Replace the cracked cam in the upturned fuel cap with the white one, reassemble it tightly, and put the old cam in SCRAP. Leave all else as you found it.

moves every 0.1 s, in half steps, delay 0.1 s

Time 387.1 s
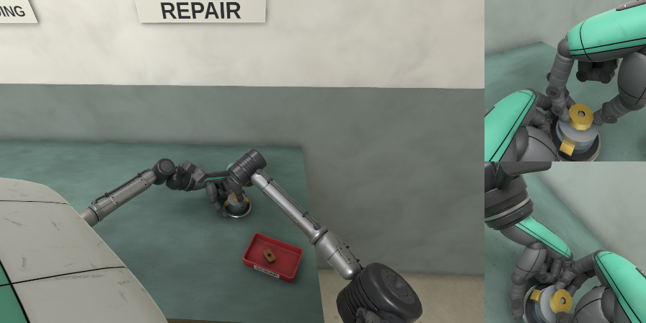C541 R491656394500600500487500599020t508529624i526563625m506565625r490542556l478542551e548622305 L491667396556571457439500421046t515491625i515406626m506455563r490457556l478459551e404619328

hold
R500498500t513527491i496487496m498487495
R500498500498498500500t504510498i499496499m499496499
R500498500498486500500t499500500i500501500m500501500
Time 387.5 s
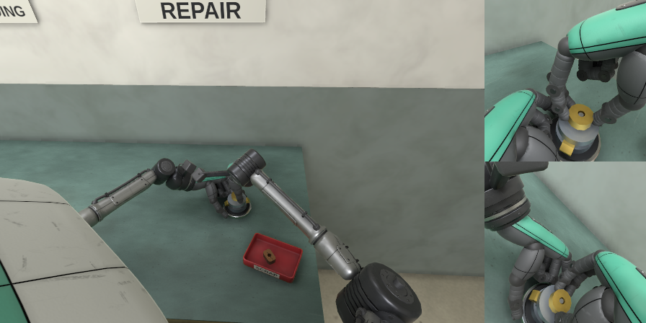C541 R491656394500600500488500599021t509528624i525564625m507565625r490543556l478542551e548622305 L491667396556571457439500421046t515491625i515406626m506455563r490457556l478459551e404619328

R500498500498452498500t499499500m501501500
R500498500500416498500t500499500i500502500m501502500
R502498500500396500500t500499499i500502499m500502499
R502500500498392502500t501495499i500505499m500505499r500499501l500499501
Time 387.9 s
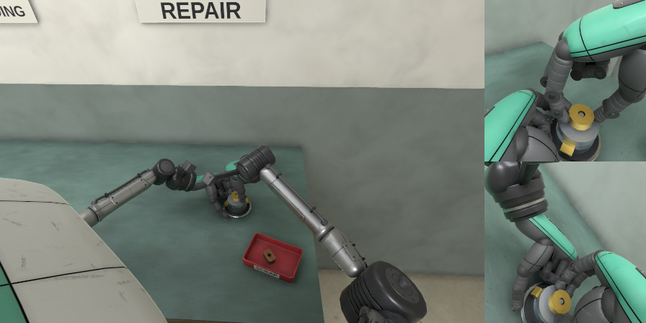C541 R491656394502600500448501586026t508525625i526566626m508567626r490543556l478542551e550619305 L491667396556571457439500421046t516491625i515406626m506455563r490457556l478459551e403619328

R500500500498390502500t504495500i499506500m499504500r500499502l500500503
R498500500500392502500t505497500i498505500m499502500r500498506l500499503
R498498500500402502500t505500500i498501500r500499504l501497504
R498500498500412500500t503501500i499499500r500498506l501498505
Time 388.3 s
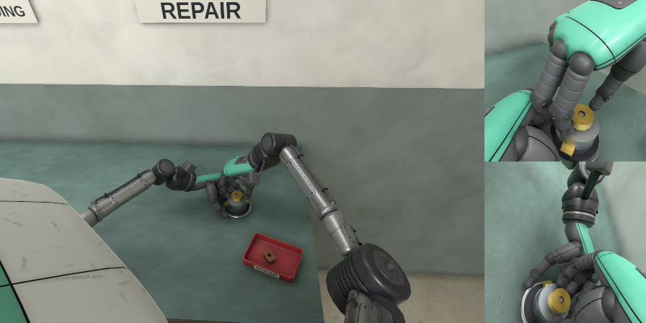C541 R491656395501600500403501525035t512522624i524572625m507571625r490542560l478541554e538613314 L491667396556571457439500421046t516491625i515406626m506455563r490457556l478459551e403619328

R498500498500430500500r500499505l500500503
R500500498500460500500l500501503
Rr500500502l500500502
Rr500500501
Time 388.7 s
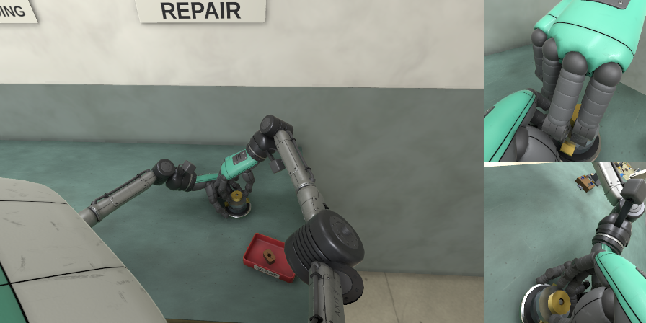C541 R491655395500600500401500485034t514522624i524571625m507571625r490540565l478540558e527606320 L490667396556571457439501421046t516491625i515406626m506455563r490457556l478459551e403619328

hold
Rt501504500i500496500m500496500
R500500502500504498500
R500500502500506500500t501504500i500496500m500496500
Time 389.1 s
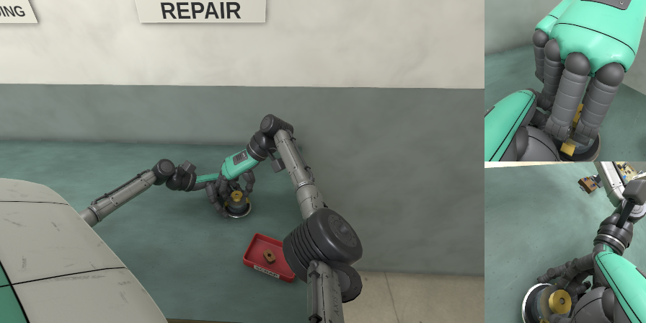C541 R491656394500600500401500485032t514523624i524570625m506570625r490540566l478539559e527606321 L491667396556571457439501421046t516491625i515406626m506455563r490457556l478459551e403619328

R500500500500510500500t500503500i500496500m500496500
R500500500500516500500t500499500i500501500m500496500
R502500500500528500500i500501500m500495500
R502500500500534500500t501510498i499495499m500497499r500500499
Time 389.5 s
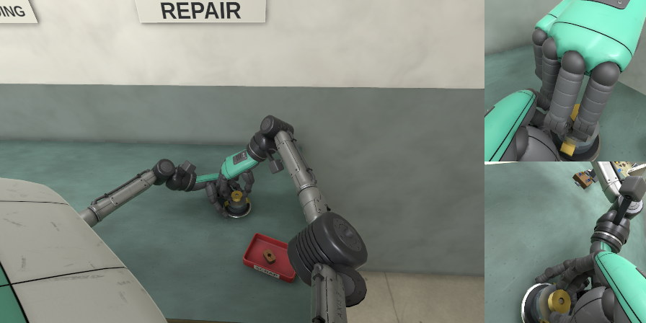C541 R491656395501600500400501495027t515525624i524567625m507566625r490540566l478539559e532609318 L491667396556571457439501421046t516491625i515406626m506455563r490457556l478459551e403619328

R502500500500536500500t502523494i498488497m499491496r500500497l501500497e545520477
R502498500502534500500t504534488i498483495m499485493
R500498500502532500500t505529489i498486495m499486493r500500497
R500498500500528502500t507531488i498484495m499484493r500500497l501501498
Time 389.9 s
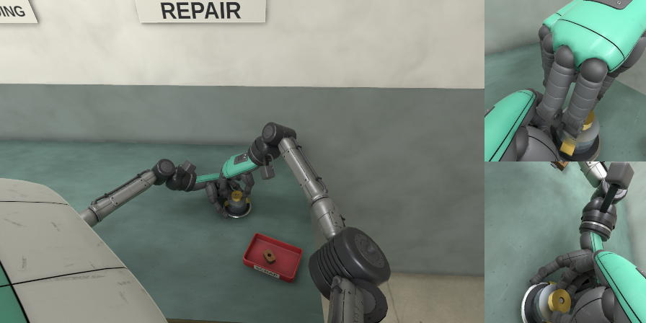C541 R491656395501600500401501517023t512528624i524566625m506565625r490540563l479539557e539612315 L491667396556571457439500421046t516491625i515406626m506455563r490457556l478459551e403619328

R500498500500516502500t508530488l501501498
Rt509530488r500500497l501501498
Rt510530488r500500497l500500498
hold
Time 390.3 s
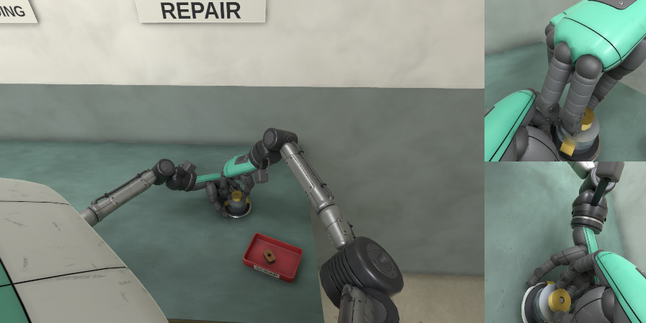C541 R491656394500600500404500529021t511529624i525565625m506565625r490540560l479540554e542614312 L491667396556571457439500421046t516491625i515406626m506455563r490457556l478459551e403619328

R498498500500506500500i496484494r500501497l500500498
R498498500500520500500
R500498500500530500500
R500498500500536500500t512530487r499501499l500501499
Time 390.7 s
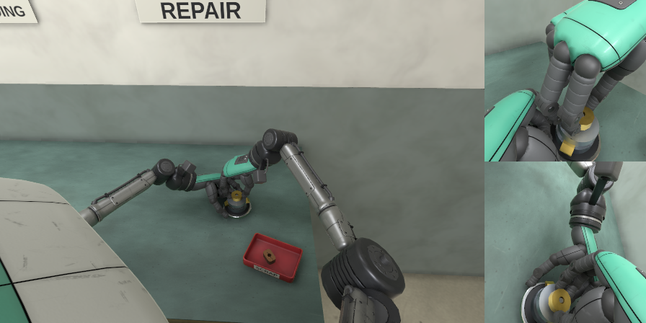C541 R491656394500600500406500534021t510529624i525565625m506565625r490541557l479540552e543615311 L490667396556571457439500421046t516491625i515406626m506455563r490457556l478459551e403619328

R500498502500538500500
R500498502502536500500
R500500500500496500500t515530488r500502499l500501499 L500500500500500500500
hold
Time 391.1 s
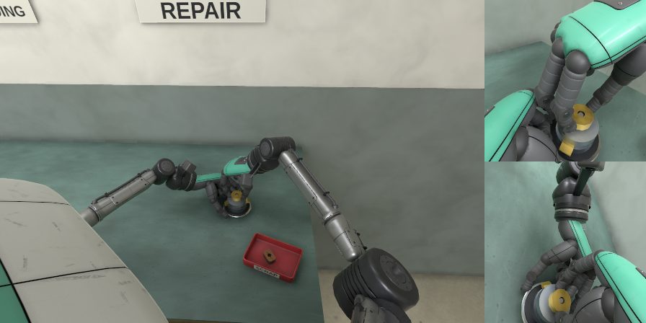C541 R491656394500600500417500556021t509529623i525565625m506564625r490542557l478541552e547617308 L490667396556571457439500421046t515491625i515406626m506455563r490457556l478459551e404619328

hold
hold
hold
R498498500500510500500
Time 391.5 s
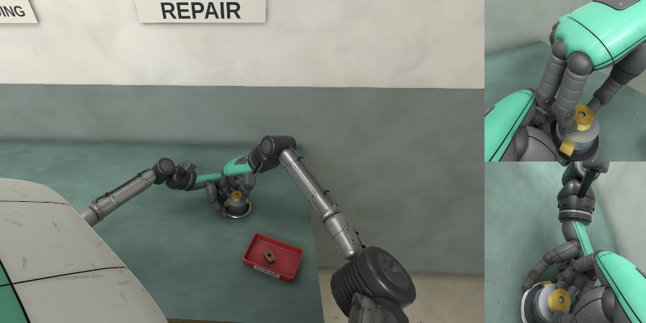C541 R491656394500600499413501549021t512529623i525565625m506564625r490543556l478542551e546616309 L490667396555571456438500421046t515491625i515406626m506455563r490457556l478459551e404619328

R498498498502518500500t513531487i496483494m500487494
R498498498502516500500
hold
hold
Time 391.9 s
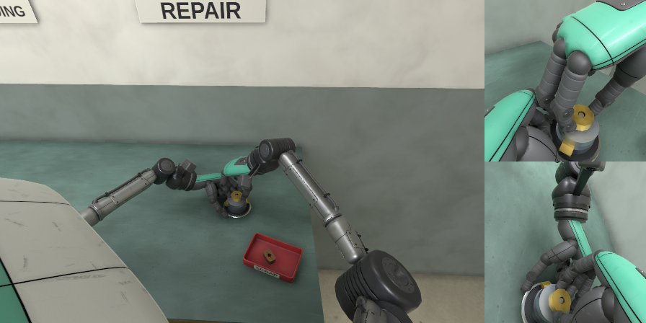C541 R491656394500600500417500556022t513528624i524565625m506565625r490543556l478542551e547617308 L490667396555571456438500421046t515491625i515406626m506455563r490457556l478459551e404619328

Rt509524492i497487496m499489496
Rt502509498i499496499m500496499 Lt502481499i500519501
R500498502500504500500t498500500i500501500m500501500 L500498500t501494500i500506501
Rt499499500i500502500 Lt500501500i500499500
Rt500499500i500502500m500502500 Lt500501500
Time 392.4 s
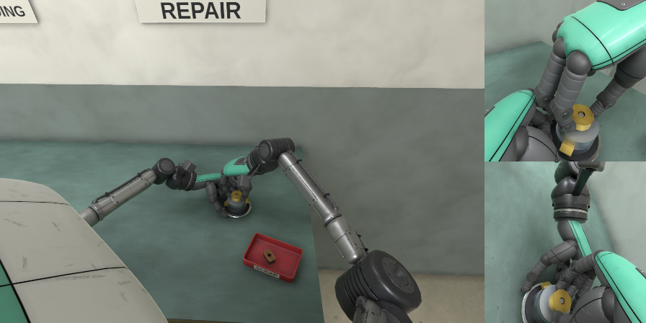C541 R491656394500600500418500557024t513527624i524566625m506566625r490543556l478542551e547617308 L490667396556571456438500421046t515492625i515405626m506455563r490457556l478459551e404619328

R500496498500500500500t500499500i500502500m500502500 Lt500502500i500499500
R500482498t501495500i500506500m500505500r500499501l500499501 Lt500502500i500498500
R500466498500500502500t502493500i500507500m500506500r500499502 L498496500t500507500i500495499m500500502r500501501l500501501
R506458498496504506500t502495500i500505500r500498506l501498505 L490488506t500512500i500494499m500501505r500501502l501503503
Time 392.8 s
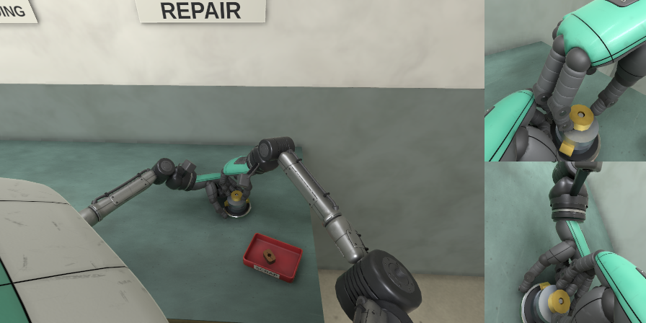C541 R491654394500600500418500557030t513524624i524569625m506569625r490543556l478542551e548617308 L490667396556571457439500421050t515494625i515403626m506455563r490457556l478459551e404619328

R514460494490512510500t501498500i500501500r500499504l501499503 L482476513t500510500i500496499m500500506r500502506l500501504
R520466493484518516500t501495500i500505500m500506500r500497504l501499506 L477464517502500502500i500499500m500500506r500501504l500501503
R524474491481520519500t501490500i499510500m500511500r500499505 L477456517504500506500i500502501m500500506l500500506
R526480491481522519500l500499504 L475442517508500512500i500503501m500501505r500500502
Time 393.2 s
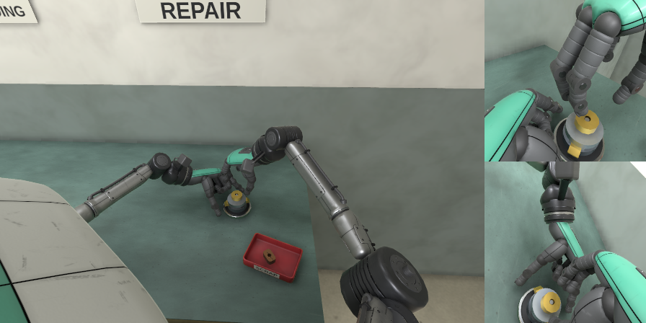C541 R493646393493600494423498563041t514519624i524574625m506574625r490541561l479540555e549615308 L487662398556571457439500421064t515505625i515398625m506456569r490459560l478460554e402617329

R526480491481522519500t500494500l500500502 L473430519512500516500
R524480491481522521500i500502500r500500502l500500501 L475434517512500514500r500500502
R526482491481522521500r500500501 L482450513508500510500r500500502l501500501
R526482491481522519500 L490474508504500506500r500500502
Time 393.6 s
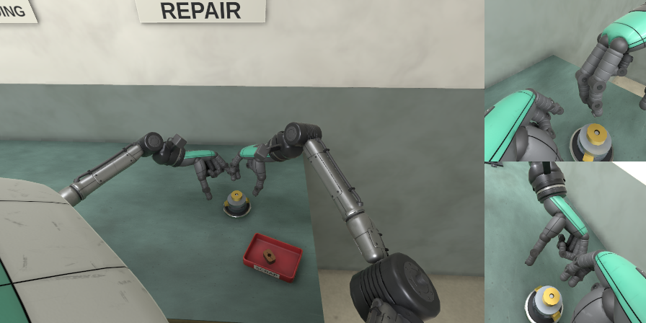C541 R498642391477596483434497575059t515510624i523584625m506584625r490540565l478539559e553615305 L482650402549579463439500421062t515506625i515401626m506457574r490459563l478461559e396610332

R524482491481520519500 Lr500500502
R520484491483518518500 Lr500500502
R516488492488514514500
R510492496494508508500
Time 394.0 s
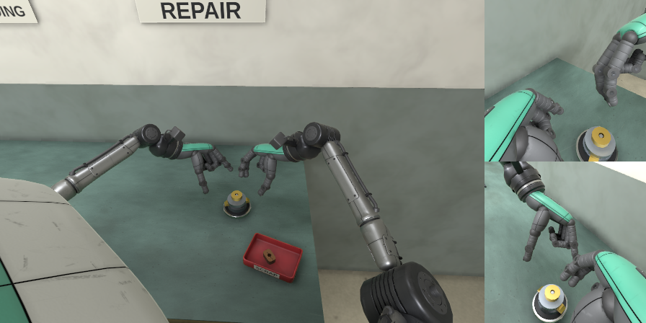C541 R502638389461589476446499584060t515509624i523584625m506584625r490540566l478539559e556616302 L481647404546581464439500421062t515506625i515401626m506457574r490459565l479461560e395608332

hold
hold
hold
hold
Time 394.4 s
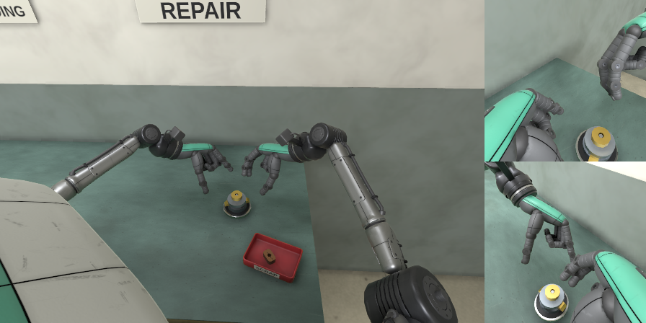C541 R503637388457587475449499586060t515509624i523584625m506584625r490540566l478539559e557616301 L481647404546581464439500421062t515506625i515401626m506457574r490459566l479461560e395608332

hold
hold
hold
hold
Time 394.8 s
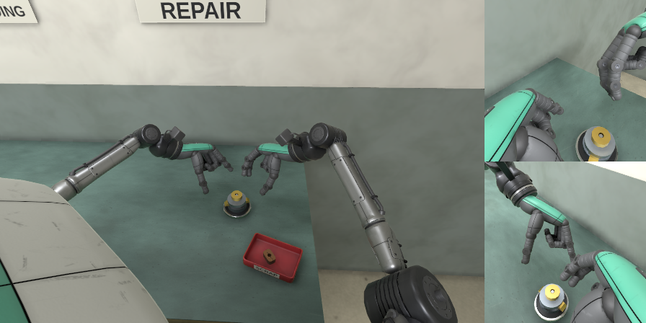C541 R503637388457587475449499586060t515509624i523584625m506584625r490540566l478539559e557616301 L481647404546581464439500421062t515506625i515401626m506457574r490459566l479461560e395608332

hold
hold
hold
hold
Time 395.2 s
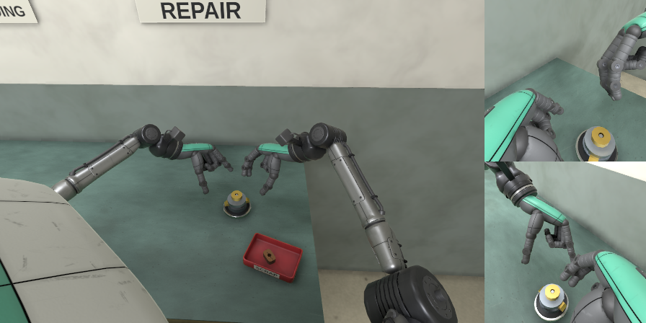C541 R503637388457587475449499586060t515509624i523584625m506584625r490540566l478539559e557616301 L481647404546581464439500421062t515506625i515401626m506457574r490459566l479461560e395608332

done
